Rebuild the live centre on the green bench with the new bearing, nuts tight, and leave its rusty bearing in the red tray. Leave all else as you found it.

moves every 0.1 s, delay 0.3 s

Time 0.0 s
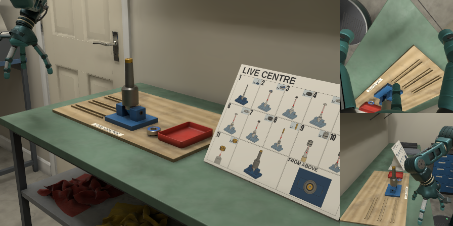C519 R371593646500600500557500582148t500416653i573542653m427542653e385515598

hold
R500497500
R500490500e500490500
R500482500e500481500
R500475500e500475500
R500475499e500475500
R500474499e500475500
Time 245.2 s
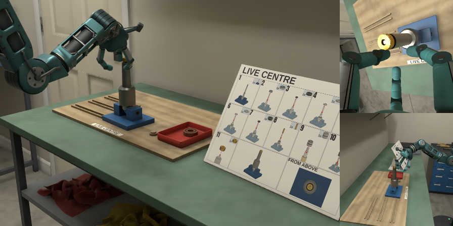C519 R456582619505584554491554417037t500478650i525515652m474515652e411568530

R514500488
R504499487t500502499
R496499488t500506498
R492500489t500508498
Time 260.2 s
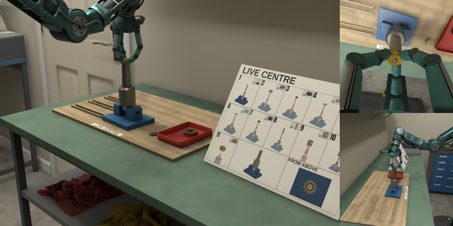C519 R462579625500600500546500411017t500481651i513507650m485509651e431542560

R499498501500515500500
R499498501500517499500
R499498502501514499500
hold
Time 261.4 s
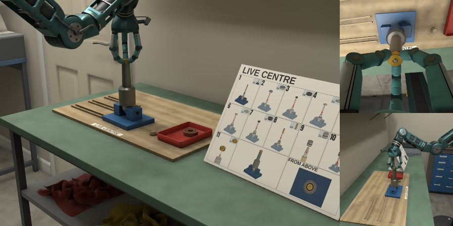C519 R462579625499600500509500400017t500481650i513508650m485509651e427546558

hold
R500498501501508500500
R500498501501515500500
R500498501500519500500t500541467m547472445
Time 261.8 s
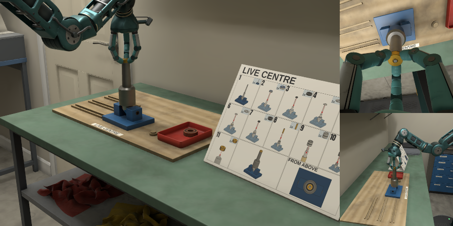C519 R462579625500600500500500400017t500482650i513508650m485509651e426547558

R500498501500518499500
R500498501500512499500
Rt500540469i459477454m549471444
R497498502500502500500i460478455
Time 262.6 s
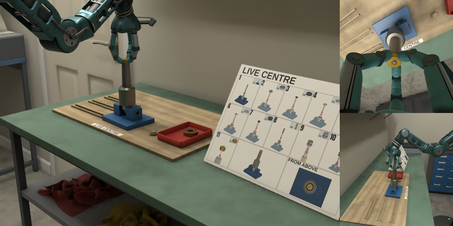C519 R463579625499600500476500403016t500483650i510506650m482511652e424548558

Rt500499500i501500500m499500500
Rt500499499i500500499m499500499
Rt500499500
Rt500499500
R498501499
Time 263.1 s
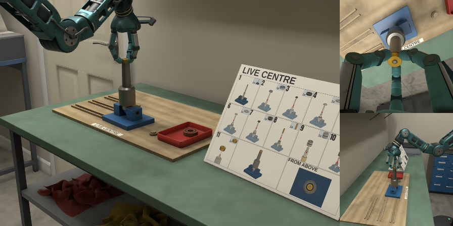C519 R463579625500600500475500403022t500481650i514508652m479512653e424548559

Rt500501500i496498497
R498500500500495500500t500502500i496497497
R498500500500488500500i495497497
R499500500500476500500t500502499
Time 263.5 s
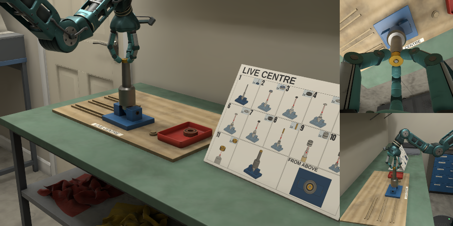C519 R462579625500600500475500403024t500480650i515509651m480512652e424548558

R499500499500466500500t500503499i494496497
R499500499500457500500
R499500500500452500500i493496497
R499500500500454501500t500505498i493496496
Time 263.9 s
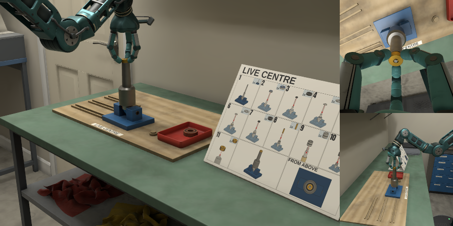C519 R462579625500600500498500400023t500481650i515508651m480512652e426547558

R498500499499459501500
R498499499499470500500t500505498
R498499498500481500500t500506497
R498500497500491501500i493496496
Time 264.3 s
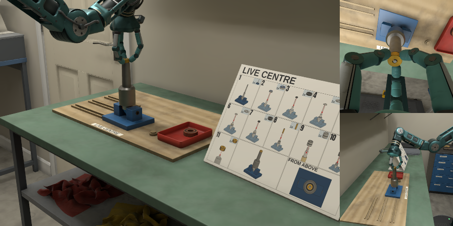C519 R463579625500600500558500419022t500480651i513508650m480512652e433538562

R499500497499497501500i493496497
Rt500506498
hold
Rt500505499i492495496m510494496
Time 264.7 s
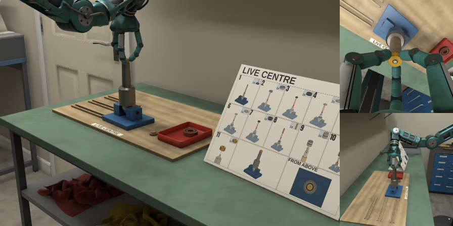C519 R462579626500600501577501436021t500482650i513508650m480512652e435535564

Rt500520489i474485480m531482479
Rt500534475i460477458m545474457
Rt500539469i457475449m547473449
Ri458476451
R498499496500506500500t500537471i459476453
R498499496500512500500
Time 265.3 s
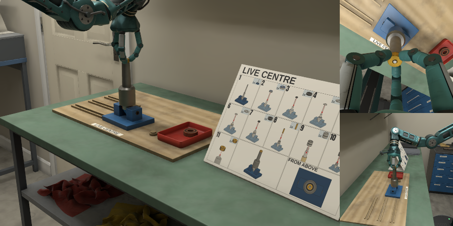C519 R462579626500600500577501436017t500483650i511506649m482510651e435534564

R498498496500517500500
R498499496499518500500
R497499497499514500500
hold
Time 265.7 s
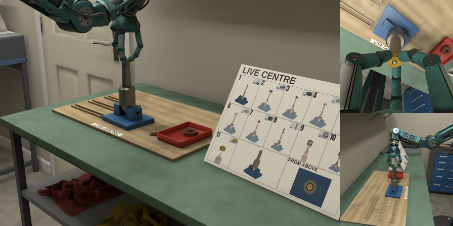C519 R463579626500600501570501429017t500483649i510506649m482511651e434537563

Ri465479459m549471449
hold
Rt500527481i471483471m542475465
Rt500510495i489493492m517490492
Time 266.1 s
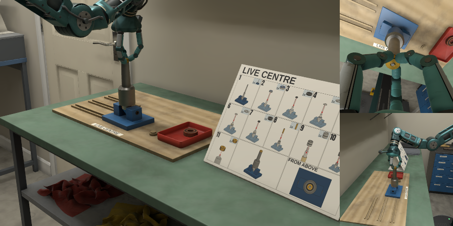C519 R463579626500600500560500420014t500486648i506503647m479512651e433538562

R495499496t500499500i499500500m500500501
Rt500499500i500500499
Rt500499500i500500499m499501500
Rt500499499i499499498m499501499
Rt500495500i503502499m495503499
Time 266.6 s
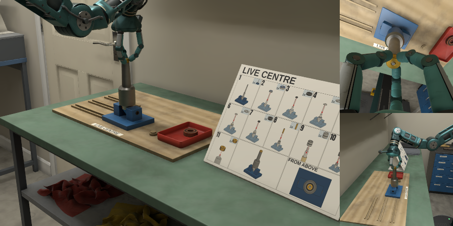C519 R463579626500600500559500419020t500483649i510506650m477513653e433538562

Rt500484502i515508500m490506500
Rt500479503i522513500m488507500
R500500499t500485502i522513501m492505500
Rt500493501i511506501m497502500
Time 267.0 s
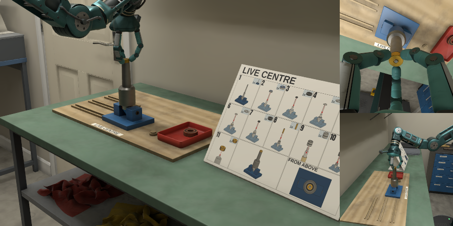C519 R462579625500600500559500419033t500476650i517510650m473516652e432539562

Ri502501502
R500499500
R500494500
R501488499
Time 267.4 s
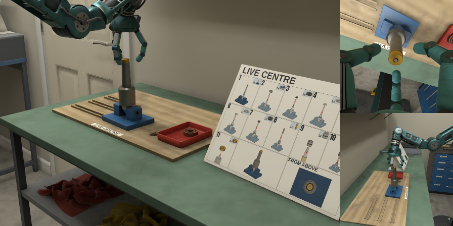C519 R462579625500600500559500419063t500461652i536521652m466520652e432539562

R501482500
R500478499500501500500
R496479494500507500500
R491482487500512500500
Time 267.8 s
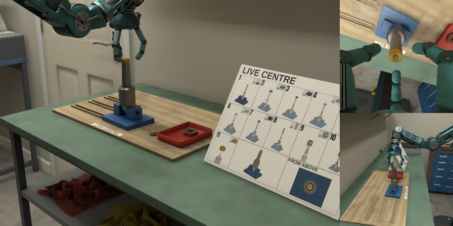C519 R462575625500600500559500419062t500461652i534520653m466520652e433538562

R487486480500517500500
R485487476500518500500
R487491480500515500500
R492494487499510500500
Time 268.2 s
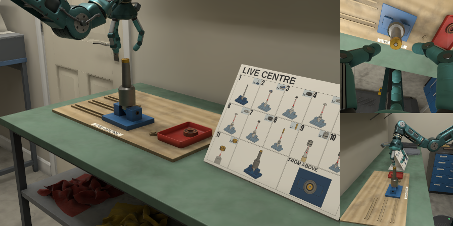C519 R459567620500600500546500411062t500461652i534520653m466520652e431542560

R497497495
hold
R500500501500500501500
hold
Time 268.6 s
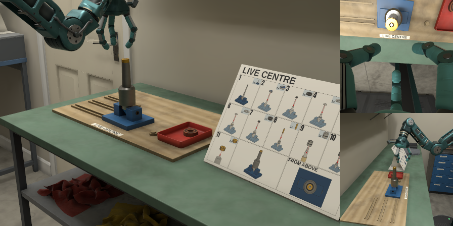C519 R455564614500600500531500405062t500461652i534520653m466520652e428547557

hold
hold
hold
hold
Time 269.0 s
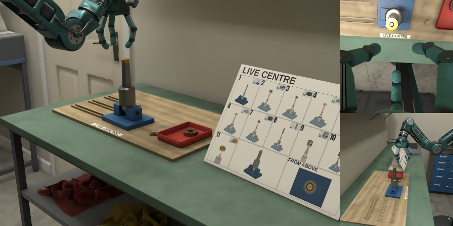C519 R455564615499600500531500405062t500461652i534520653m466520652e428547557

hold
hold
hold
hold
hold
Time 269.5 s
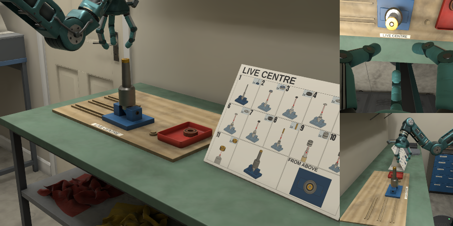C519 R455564615499600500531500405062t500461652i534520653m466520652e428547557

hold
hold
hold
hold
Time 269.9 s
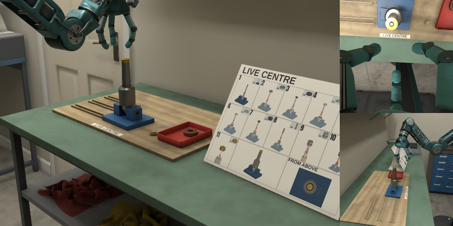C519 R455564614499600500531500405062t500461652i534520653m466520652e428547557

hold
hold
hold
hold
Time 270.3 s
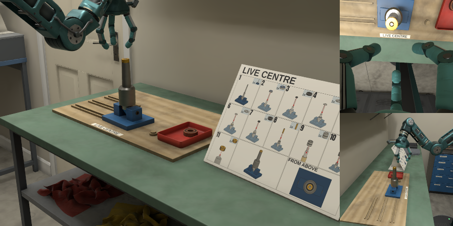C519 R455564615499600500531500405062t500461652i534520653m466520652e428547557

done
